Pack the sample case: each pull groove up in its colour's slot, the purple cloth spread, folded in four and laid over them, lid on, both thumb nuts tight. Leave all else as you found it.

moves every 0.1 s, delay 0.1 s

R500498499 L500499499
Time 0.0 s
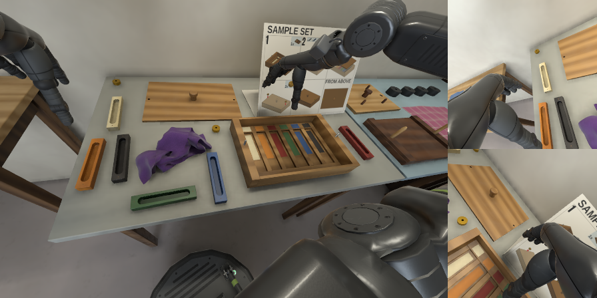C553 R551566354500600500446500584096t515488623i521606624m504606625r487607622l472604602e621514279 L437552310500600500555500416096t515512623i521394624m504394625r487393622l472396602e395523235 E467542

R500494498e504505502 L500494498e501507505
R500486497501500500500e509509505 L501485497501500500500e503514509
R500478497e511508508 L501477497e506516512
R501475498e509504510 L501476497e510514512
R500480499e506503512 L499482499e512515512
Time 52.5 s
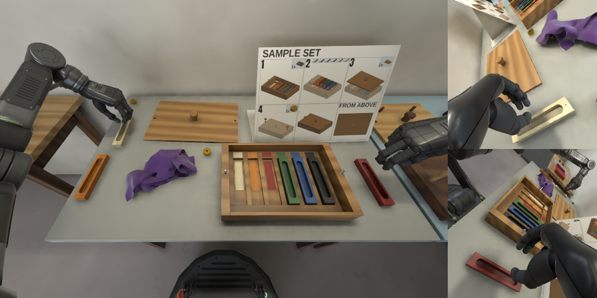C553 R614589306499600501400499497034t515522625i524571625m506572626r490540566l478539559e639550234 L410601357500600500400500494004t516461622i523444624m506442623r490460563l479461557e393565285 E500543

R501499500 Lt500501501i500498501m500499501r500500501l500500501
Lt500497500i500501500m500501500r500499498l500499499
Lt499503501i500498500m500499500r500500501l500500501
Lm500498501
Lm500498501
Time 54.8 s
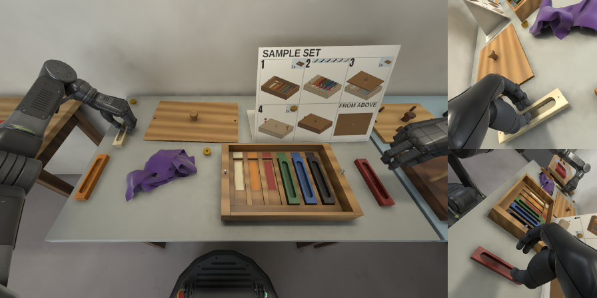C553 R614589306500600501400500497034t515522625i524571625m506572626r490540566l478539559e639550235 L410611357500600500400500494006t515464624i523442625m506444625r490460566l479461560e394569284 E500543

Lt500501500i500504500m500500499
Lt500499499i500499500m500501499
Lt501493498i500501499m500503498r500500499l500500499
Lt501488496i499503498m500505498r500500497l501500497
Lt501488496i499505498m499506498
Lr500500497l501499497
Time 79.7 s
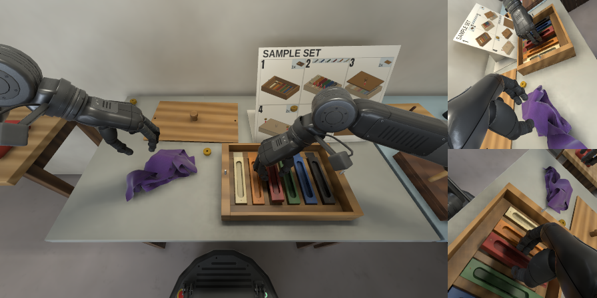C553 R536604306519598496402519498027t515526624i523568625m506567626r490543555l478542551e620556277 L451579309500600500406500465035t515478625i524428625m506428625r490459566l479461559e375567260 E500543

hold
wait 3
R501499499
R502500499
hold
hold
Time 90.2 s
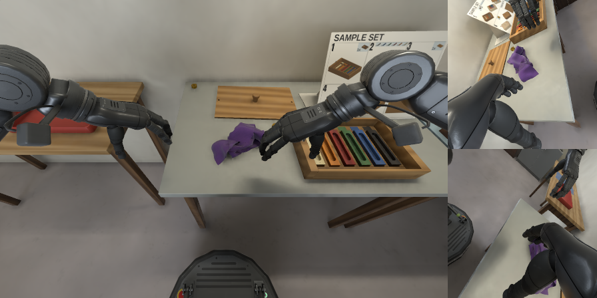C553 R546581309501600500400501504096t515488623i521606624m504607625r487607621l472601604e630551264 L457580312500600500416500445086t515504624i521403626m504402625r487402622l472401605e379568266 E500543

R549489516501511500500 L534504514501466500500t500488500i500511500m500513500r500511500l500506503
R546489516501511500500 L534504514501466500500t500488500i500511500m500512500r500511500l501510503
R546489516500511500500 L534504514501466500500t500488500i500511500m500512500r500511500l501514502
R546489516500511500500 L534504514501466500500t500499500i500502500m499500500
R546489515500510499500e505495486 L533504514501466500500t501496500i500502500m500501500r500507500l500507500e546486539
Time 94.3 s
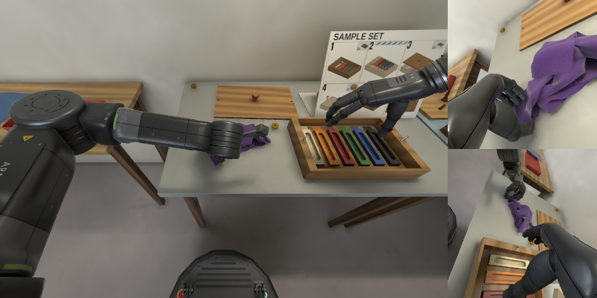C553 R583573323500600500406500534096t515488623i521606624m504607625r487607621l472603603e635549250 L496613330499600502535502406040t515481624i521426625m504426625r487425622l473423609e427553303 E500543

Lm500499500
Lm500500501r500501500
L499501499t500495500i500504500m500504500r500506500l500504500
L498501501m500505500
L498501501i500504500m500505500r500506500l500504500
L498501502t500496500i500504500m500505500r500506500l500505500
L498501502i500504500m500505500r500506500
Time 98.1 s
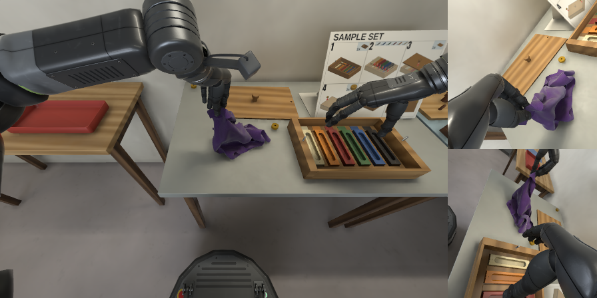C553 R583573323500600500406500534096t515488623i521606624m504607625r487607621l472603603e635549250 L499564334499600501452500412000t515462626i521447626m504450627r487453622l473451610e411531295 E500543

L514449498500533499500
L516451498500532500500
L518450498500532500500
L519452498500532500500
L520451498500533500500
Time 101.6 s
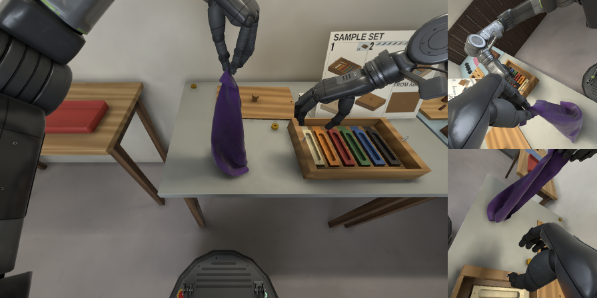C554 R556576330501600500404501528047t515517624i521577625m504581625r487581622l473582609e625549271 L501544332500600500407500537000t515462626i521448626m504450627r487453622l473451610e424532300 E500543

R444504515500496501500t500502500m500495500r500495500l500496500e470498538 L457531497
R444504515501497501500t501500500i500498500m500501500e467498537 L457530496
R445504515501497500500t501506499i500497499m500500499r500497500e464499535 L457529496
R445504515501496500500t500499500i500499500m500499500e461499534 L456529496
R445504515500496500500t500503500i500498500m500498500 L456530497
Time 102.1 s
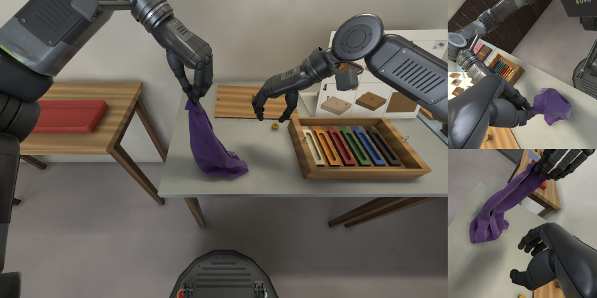C553 R529579338500600500402500522037t515522624i521572625m504575625r487574622l473576609e608548289 L480560330501600500407500536000t515462626i521448626m504450627r487453622l473451610e405543294 E500543

R445506515500497500500t500499501i500501501 L456531497
R448509514501497500500i500501500 L457530497e472515481
R459521510t500499500 L457530497
R474529506501499501500 L458530497
R488524503 L458530496
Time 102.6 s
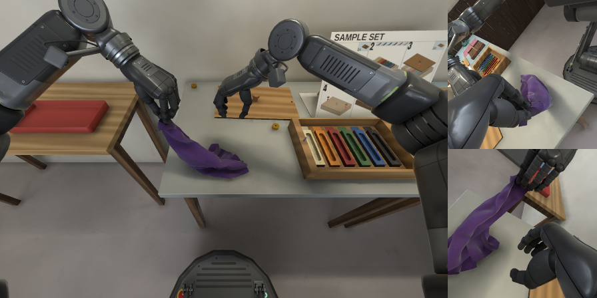C553 R505585345501600500401501517038t515521625i521573625m504574625r487574622l473576609e591551300 L459575329501600500407501536000t515462626i521448626m504450627r487453622l473451610e391552284 E500543

R497510501 L460528497
L474517497
hold
hold
hold
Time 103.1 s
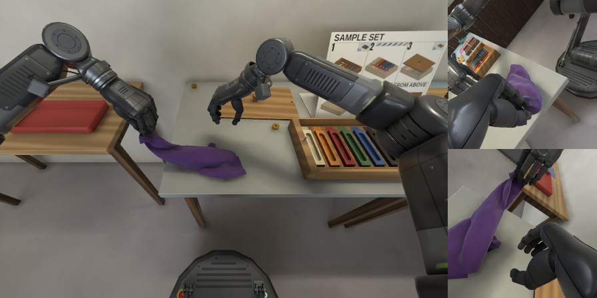C553 R503590345500600500401500517038t515521624i521573625m504574625r487574622l473576609e590553300 L446585328501600500407501536000t515462626i521448626m504450627r487453622l473451610e386556278 E500543

L501499500500500501500
hold
hold
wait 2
R502499499 L503498499
hold
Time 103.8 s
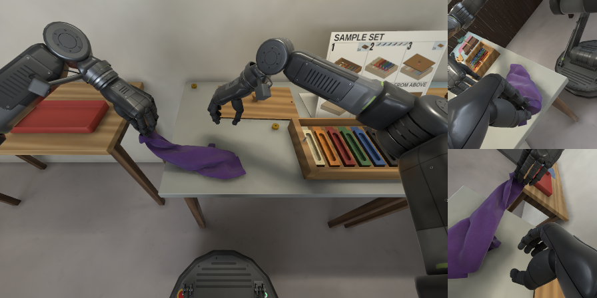C553 R503590345500600500401500517038t515521624i521573625m504574625r487574622l473576609e590553300 L446585329500600500407500536000t515462626i521448626m504450627r487453622l473451610e386556278 E500543

L503498499
hold
hold
hold
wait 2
R497501498500496500500t500497500i500503500m500503500r500503500l500503500 L502499489
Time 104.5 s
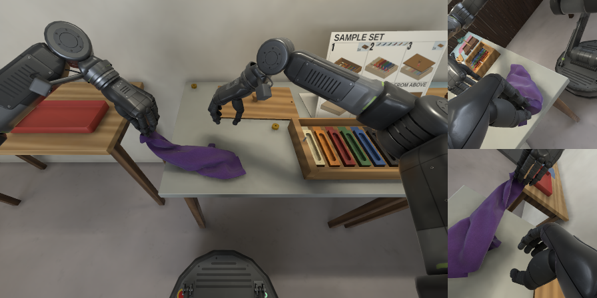C553 R503590345500600500401500517038t515521624i521573625m504574625r487574622l473576609e590553300 L446585329500600500407500536000t515462626i521447626m504450627r487453622l473451610e386556278 E500543

R493504497500492500500 L503499479e490498489
R489507496500490500500 L503499472
R490507496500491500500 L503498472
R490507496500491500500 L504499472
R491507497500491500500 L504499473
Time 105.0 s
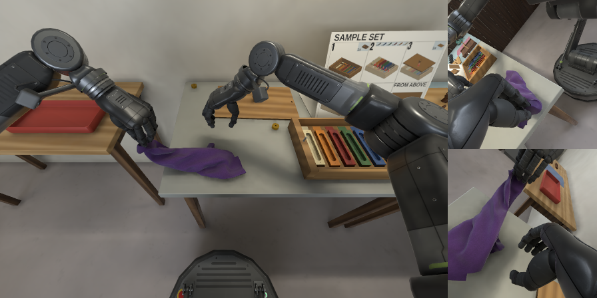C553 R499593344500600500400500504043t515518624i521576625m504577625r487577622l473579610e586555301 L448585318500600500407500536000t515462626i521448626m504450627r487453622l473451610e381556273 E500543

R490507497500490500500e485502505 L504499472
R491506497500491500500 L504499474
R494503497500494500500 L503499482
hold
hold
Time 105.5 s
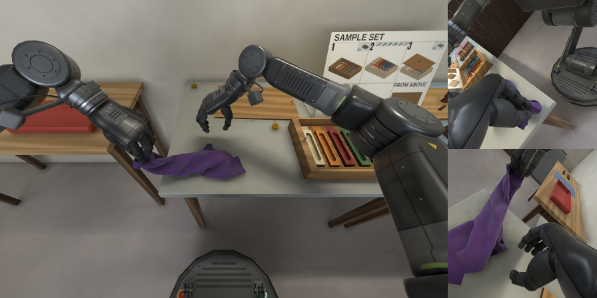C553 R495596343500600500400500490044t515518624i521576625m504577625r487577622l473579610e581557303 L449585308500600500407500536000t515462626i521448626m504450627r487453622l473451610e377556266 E500543

hold
hold
hold
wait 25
R494509492500501501500
R488520485500502501500
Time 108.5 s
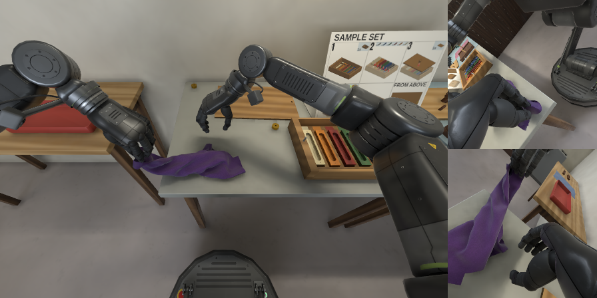C553 R495596343500600500400500491044t515518624i521576625m504577625r487577622l473579610e580557303 L449585308500600500407500536000t515462626i521447626m504450627r487453622l473451610e377556266 E500543

R484527481500502501500
R485525482501502501500
R489524486
R494523491500501501500
R498519496
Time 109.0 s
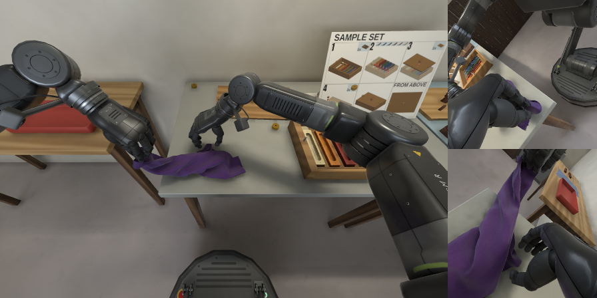C553 R488609336499600500400499493044t515518624i521576625m504577625r487577622l473579610e580563302 L449585308500600500407500536000t515462626i521447626m504450627r487453622l473451610e377556266 E500543

R500513499e499504499
hold
hold
hold
hold
hold
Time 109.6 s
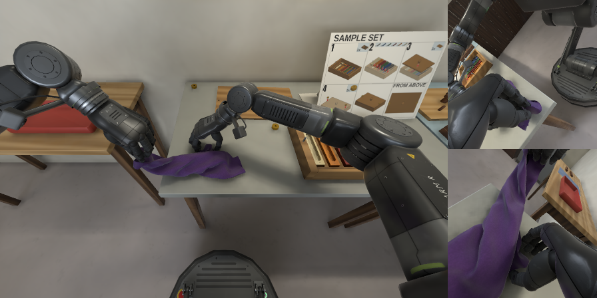C553 R487613336498600500400498494044t515518624i521576625m504577625r487577622l473579610e580565302 L449585308500600500407500536000t515462626i521447626m504450627r487453622l473451610e377556266 E500543

Rt499505500i500495500m500496500r500495500l500496500
hold
R501501499m500496500r500495500
R501501499t500505500i500496500m500496500r500495500l500496500
Rt500505500i500496500m500496500r500495500l500496500
Ri500496500m500496500r500495500l500496500
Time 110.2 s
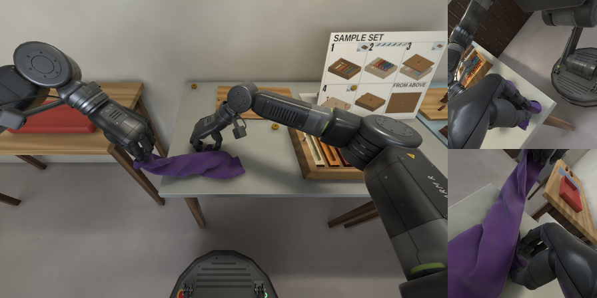C553 R487613336499600500400499494035t515520625i521570625m504571625r487569622l472573610e580565302 L449585308500600500407500536000t515462626i521447626m504450627r487453622l473451610e377556267 E500543

Rt500506499i500496500m500496500r500495500l500495500
Rt500507499i500496500m500496500r500495500l500495500
Ri500496500m500496500r500495500l500495500
Rt500505500i500495500m500496500r500495500l500494500
Rt500505500i500495500m500496500r500495500l500494500
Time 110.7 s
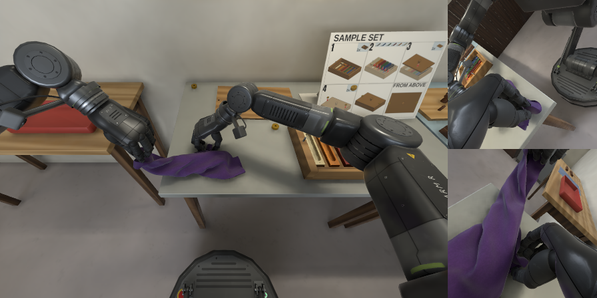C553 R488613336499600500400499494025t515524624i521564625m504565625r487562622l472566610e580565302 L449585308500600500407500536000t515462626i521447626m504450627r487453622l473451610e377556266 E500543

Rt500505500i500495500m500496500r500495500l500494500
Rt500506500i500495500m500496500r500495500l500494500
Rt500507500i500495500m500496500r500495500l500494500
Rt500508499i500495500m500495500r500495500l501494500
Rt500509499i500494500m500495500r500494500l501494500
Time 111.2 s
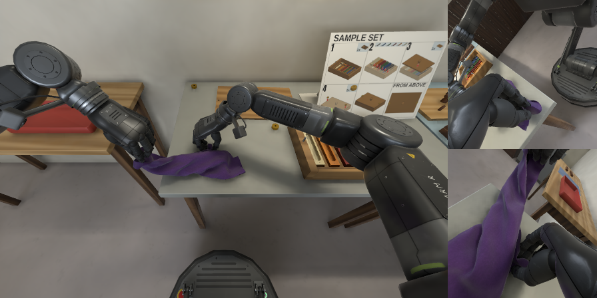C553 R487613336499600500400499494014t515528625i521556626m504558625r487554622l472556610e580565302 L449585308500600500407500536000t515462626i521447626m504450627r487453622l473451610e377556267 E500543

Rt500508499i500494499m500495500r500494500l500494499
Rt500507500i500494499m500495500
Rt500506500i500495499m500495500
Rt500507500m500495500
Rt500509499m500496500
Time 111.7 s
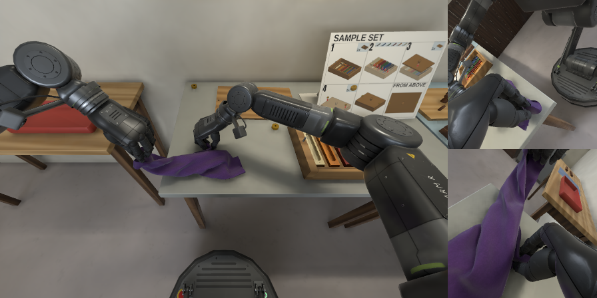C553 R487613336499600500400499494000t515535625i521549625m504551625r487547622l472549609e580565302 L449585308500600500407500536000t515462626i521447626m504450627r487453622l473451610e377556267 E500543

Rt500510499
Rt500511498
Rt501509497
Rt501514496i499494498m500497499
Rt501518494i499492497m500496498
Ri499491497
Rm501496498
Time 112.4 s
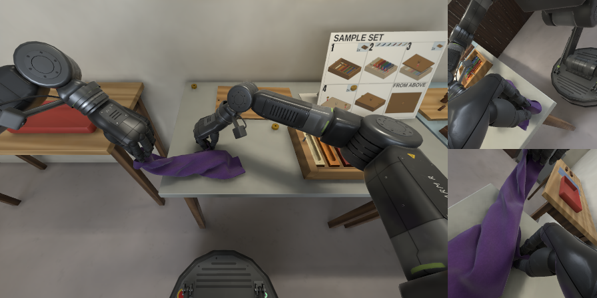C553 R487613336499600500400499494000t515538626i522550626m503547626r487547622l472549609e580565302 L449585308500600500407500536000t515462626i521447626m504450627r487453622l473451610e377556267 E500543

hold
Ri498492497
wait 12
R500502498
hold
hold
R500502499500500500500
hold
hold
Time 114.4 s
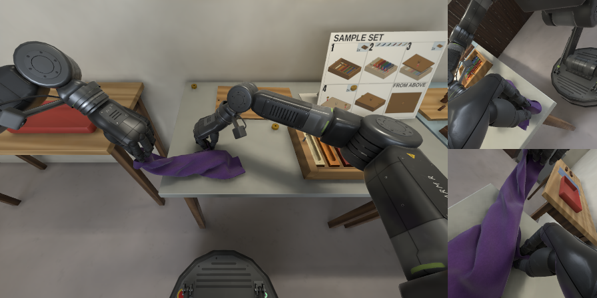C553 R487613336499600500400499494000t515538626i522549625m504547626r487547622l472549609e579565302 L449585308500600500407500536000t515462626i521447626m504451627r487453622l473451610e377556267 E500543

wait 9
R501490498 L501492499
R502478497500501500500 L501485499
R506461494499504500500 L501480499
R512454489498508499500 L502479497
R516448485497511499500e520470496 L506476494500498500500
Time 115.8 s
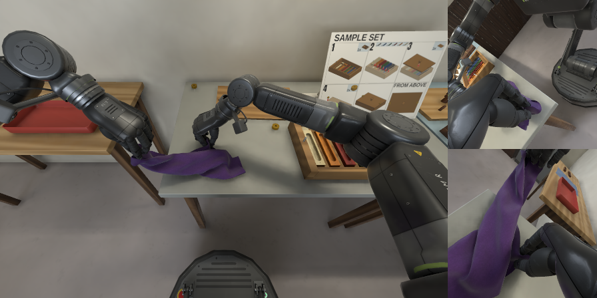C553 R488606334499600499400499496000t515538626i522550625m504547626r487547622l472549609e581562302 L449581308500600500407500536000t515462626i521447626m504451627r487453622l473451610e377555267 E500543

R519446482496513498500e522467494 L510472492500495500500
R519445481496514498500e521466493 L513470489500493500500
R519447481496514498500e518468492 L514470488499493500500e502486503
R520447481496514499500e517467490 L514469487499493500500
R522447479496514498500 L515469487500493500500
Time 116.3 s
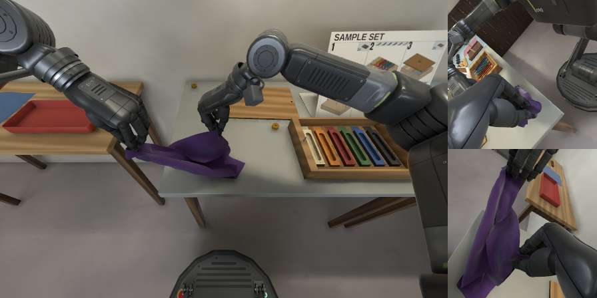C553 R496580326501600494402502518000t515538626i522550625m504547626r487547622l472549609e591546299 L453567304500600500404500529000t515462626i521447626m504451627r487453622l473451610e378550269 E500543

R524451476496513498500 L516470487500493499500
R526453473496513498500 L516470487500493499500
R530457471496514498500 L516470486500493499500
R532460469496514498500 L516471486500493500500
R534463467495514499500 L516471486500493500500
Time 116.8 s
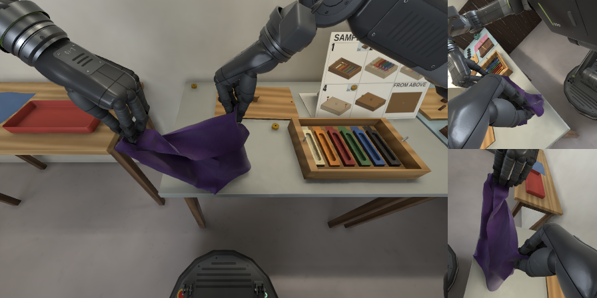C553 R510554313502599487410507542000t515538626i522550625m504547626r487547622l472549609e604530289 L461551297501600500401501516000t515462626i521447626m504451627r487453622l473451610e381541271 E500543

R535466465495513499500e526481472 L517471486500493500500e508480506
R536468465496513498500 L517471485500493500500e507479504
R537468464496513498500 L516471485500493500500
R536469464496513498500 L516471485500494499500
R534471466496513498500 L515473487500494499500
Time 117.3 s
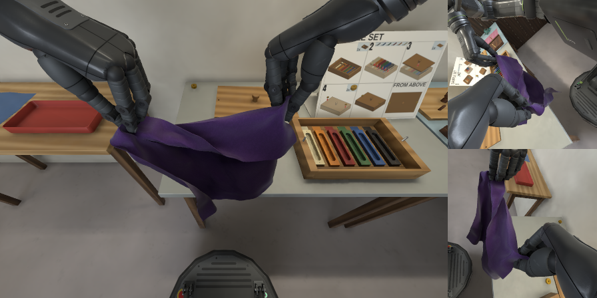C553 R527538296500598480422512562000t515538626i522550625m504547626r487547622l472549609e617522275 L469537291501600500400501504000t515462626i521447626m504451627r487453622l473451610e385531274 E500543

R522480478497508498500 L510483491
L504492496500498500500
R500498499
hold
hold
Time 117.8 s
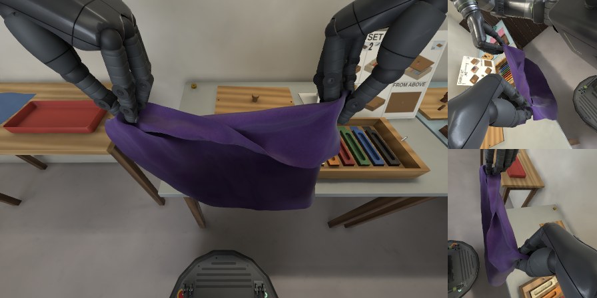C553 R535532289499597477429516568000t515538626i522550625m504547626r487547622l472549609e619521270 L472532288502600500400502499000t515462626i521447626m504451627r487453622l473451610e386528275 E500543

hold
hold
L499500498
hold
hold
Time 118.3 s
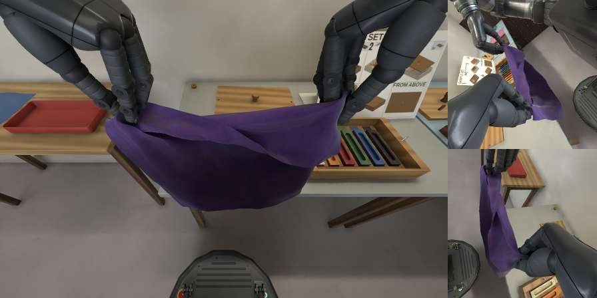C553 R535532289499597477429516568000t515538626i522550625m504547626r487547622l472549609e619521271 L472532288502600500400502499000t515462626i521447626m504451627r487453622l473451610e386528275 E500543

hold
hold
hold
hold
hold
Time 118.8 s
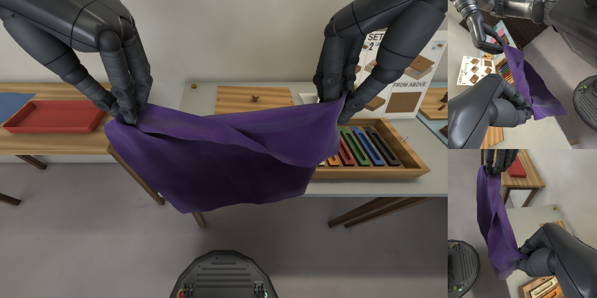C553 R535532289499597477429516568000t515538626i522550625m504547626r487547622l472549609e619521271 L472532288502600500400502499000t515462626i521447626m504451627r487453622l473451610e386528275 E500543

hold
hold
hold
hold
hold
